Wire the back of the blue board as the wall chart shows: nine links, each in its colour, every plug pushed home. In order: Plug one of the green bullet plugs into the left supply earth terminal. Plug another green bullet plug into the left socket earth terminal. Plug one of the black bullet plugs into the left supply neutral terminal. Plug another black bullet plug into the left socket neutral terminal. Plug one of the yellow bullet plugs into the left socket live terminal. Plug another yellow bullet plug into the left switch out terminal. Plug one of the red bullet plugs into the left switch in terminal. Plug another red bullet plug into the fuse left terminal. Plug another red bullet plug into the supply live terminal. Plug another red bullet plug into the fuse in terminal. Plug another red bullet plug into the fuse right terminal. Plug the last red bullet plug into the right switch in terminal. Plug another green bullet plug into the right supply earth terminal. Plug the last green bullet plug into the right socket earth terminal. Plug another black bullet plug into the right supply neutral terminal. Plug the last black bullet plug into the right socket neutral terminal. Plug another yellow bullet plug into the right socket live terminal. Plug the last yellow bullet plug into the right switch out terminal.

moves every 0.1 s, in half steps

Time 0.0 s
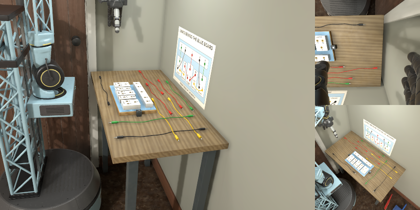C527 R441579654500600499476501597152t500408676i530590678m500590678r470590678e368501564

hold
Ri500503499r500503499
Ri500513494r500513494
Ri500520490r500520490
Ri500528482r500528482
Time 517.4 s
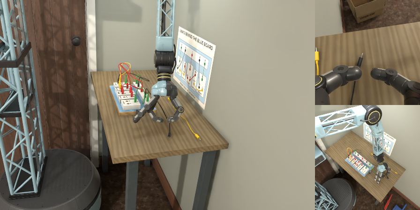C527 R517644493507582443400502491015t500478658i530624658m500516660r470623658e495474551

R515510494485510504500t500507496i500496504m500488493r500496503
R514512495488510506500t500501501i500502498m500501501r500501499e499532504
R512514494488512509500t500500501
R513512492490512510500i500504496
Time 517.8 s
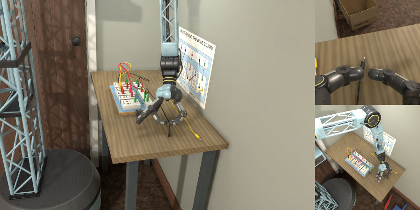C527 R520647491498576435400497499009t500481657i530623658m500513659r470623658e495482551

R513512492492512511500
R512512494493512510500m500502500
R509514494493512510500
R511510496496510509500
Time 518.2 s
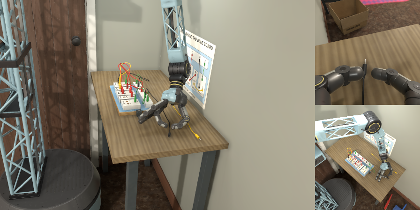C527 R522649490486572431401489509014t500480657i530625657m500517660r470625657e494490546

R506508495497508508500
R504504495
hold
R502500501500500500500
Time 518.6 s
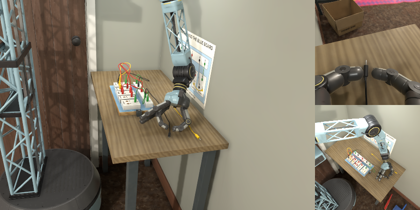C527 R522651489481570431402486513014t500480657i530625657m500518660r470625657e493494544

hold
hold
hold
R500504500
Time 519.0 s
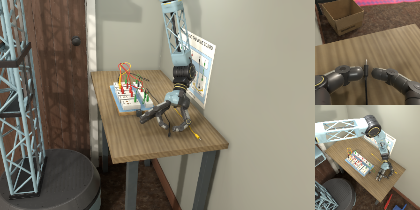C527 R523651489481570431402486513014t500480657i530625657m500518660r470625657e493494544

R498508499
R497510498
R497510498
R498510499
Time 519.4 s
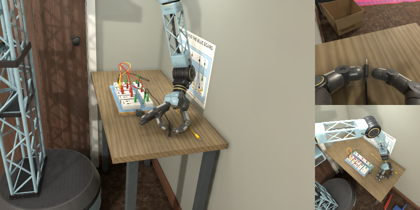C527 R522653489481570431402486513014t500480657i530625657m500518660r470625657e493496544

R500510500
R500510500
R500510500
R500510500
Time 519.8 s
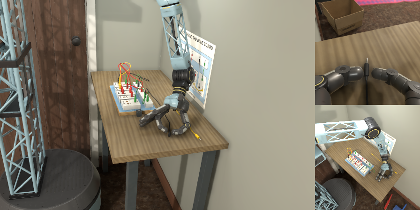C527 R522655489481570431402486513014t500480657i530625657m500518660r470625657e492499544

R500510500
R500500500
hold
Rt500499501
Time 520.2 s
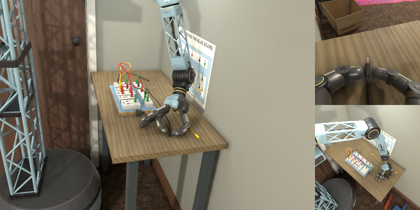C527 R522655489481570431402486513014t500481657i530625657m500518660r470625657e492499544

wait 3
Rt500501501m500499500
R497500500t500505500m500495500
hold
Rm500495500
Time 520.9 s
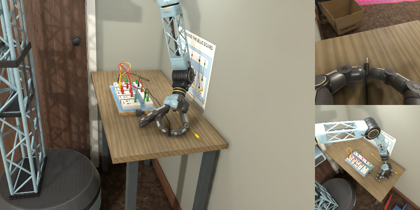C527 R522655489481570431402486513006t500484657i530625657m500514660r470625657e492499544

Rt500504500m500495500
Rm500495500
Rt500500499m500497498
Rt500505496i500495504m500488493r500496503
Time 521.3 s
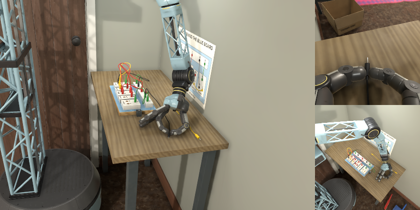C527 R522655489481570431402486513004t500485658i530625657m500512661r470624657e492499544

Rt500511492i500493506m500480486r500493506
Rt500514491i500493506m500478484r500493506
Ri500492506r500492506
Rt500515490i500492506m500476484r500492506
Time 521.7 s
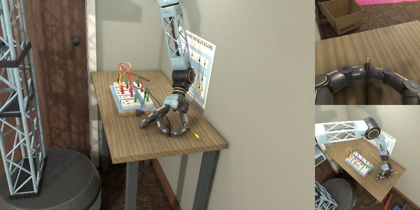C527 R522655489481570431402485513003t500485658i530617663m500512660r470619662e492499544

Ri500492506r500492506
Ri500492505r500492506
Ri500492505
R501498498i500492505r500492506
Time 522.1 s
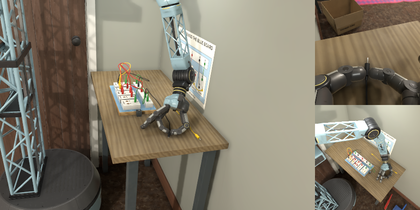C527 R522655489480570431402485512003t500485658i530607670m500511660r470616664e492499543

R501492498i500492505
R502482501i500492504r500492505
R502474507r500492505
R502466514i500496502r500493504
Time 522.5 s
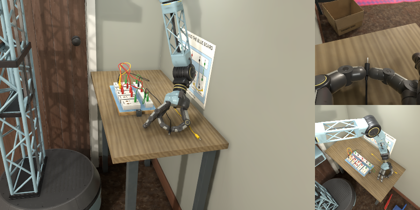C527 R522651490481570431402486513003t500485658i530597675m500511660r470607671e493495544

R500464517i500497501r500493504
R502474511
Rr500495503
hold
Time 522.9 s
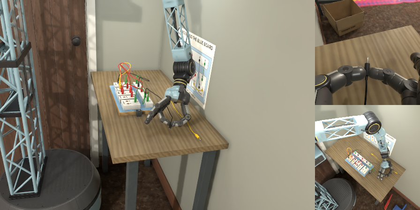C527 R523646492481570431402486512003t500485658i530595676m500511660r470601674e494489546

hold
hold
R494472505504502498500
R490444510508506496500
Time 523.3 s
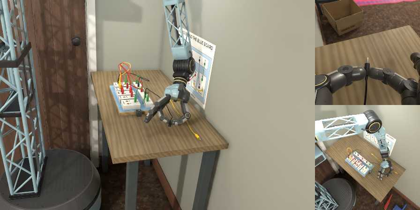C527 R522643492481572433402487513003t500485658i530595676m500511660r470599675e494487546

R486418512512508494500
R482406514515510494500e494380468
R481398516516512492500e486372459
R477400518520514493500
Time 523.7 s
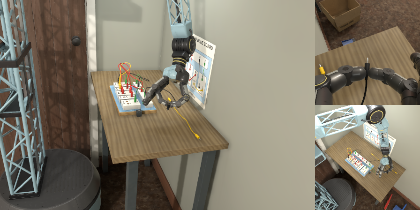C527 R518623496481579442402491519003t500485658i530595676m500511660r470599675e493462541

R476402519524514491500
R473406522527518488500
R468412526532520484500
R464416528537522480500
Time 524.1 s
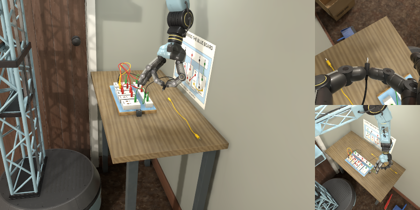C527 R512604502485591462405497530003t500485658i530595676m500511660r470599675e484434529

R454418531544522475500
R444422541548524469500e399386404
R436424549551526466500e396394419
R429428562545522466500e409406452
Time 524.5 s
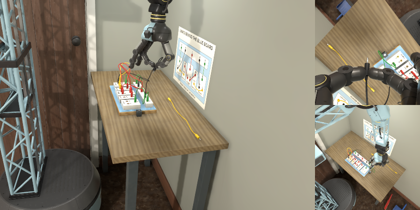C527 R500587512504600495412506547003t500485658i530595676m500511660r470599675e466410514

R422436567538516466500
R411456578532508471500
R402476587528502479500e476472505
R415506574530500483500e494514468
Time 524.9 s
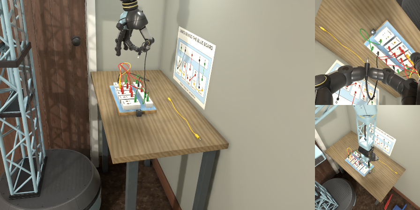C527 R482579530524596516417512554003t500485658i530595676m500511660r470599675e456397517

R439534552537500480500e507558420
R452550537543500480500e508592386
R458556529542500481500e508610383
R472564521535500484500e505620391
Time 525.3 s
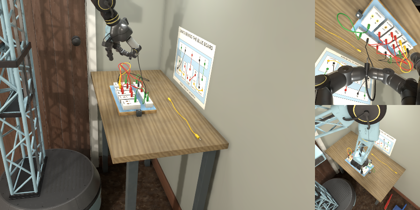C527 R473589538536584541418507557003t500485658i530595676m500511660r470599675e459413499

R483572512529500484500e500626397
R490576507527500488500e492630407
R490582503524500488500e491628418
R493590502520500490500e492632434
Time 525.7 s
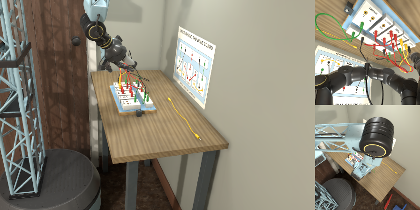C527 R471605540543572555419504559003t500485658i530595676m500511660r470599675e458439480

R495594504516498492500e491632448
R496600502514498495500e492630461
R496610499511500496500
R497602500
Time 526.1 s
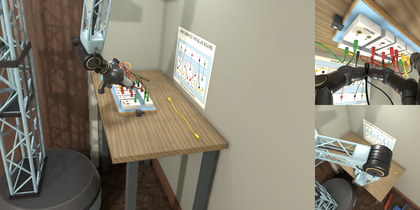C527 R470628540546564562419502558003t500485658i530595676m500511660r470599675e457468472

R499576502501500498500
R500546500
R498520499
hold
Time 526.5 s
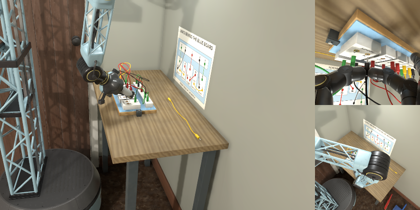C527 R470636540546563562419502558003t500485658i530595676m500511660r470599675e457480472

hold
hold
hold
R502500501
R503504502499500502500
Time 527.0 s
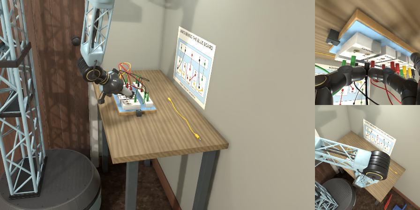C527 R470636540546564562419502558003t500485658i530595676m500511660r470599675e457480472

R503506502
R500506503499502502500
R499508502
R500508500500500500500
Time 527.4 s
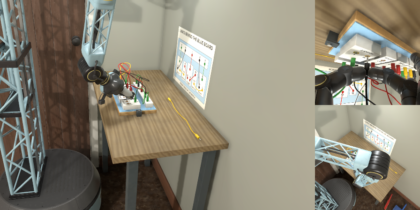C527 R470638541546565561419501559003t500485658i530595676m500511660r470599675e458481472

R500506500
R500506500
hold
hold
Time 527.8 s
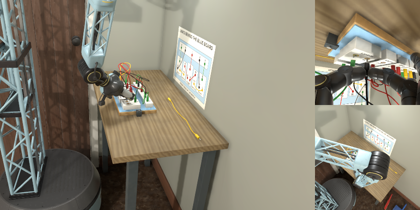C527 R470639541546565561419502559003t500485658i530595676m500511660r470599675e458482472

R500500500
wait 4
Rt500516489m500477485
hold
R500504500502502501500
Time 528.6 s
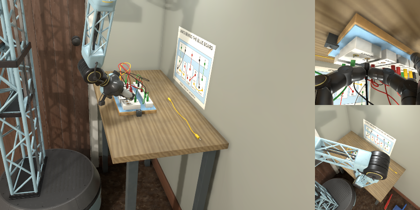C527 R470639540546565561419502559003t500485658i530595676m500511660r470599675e458482472

R501508498504502501500
R501510498
R500510500
hold
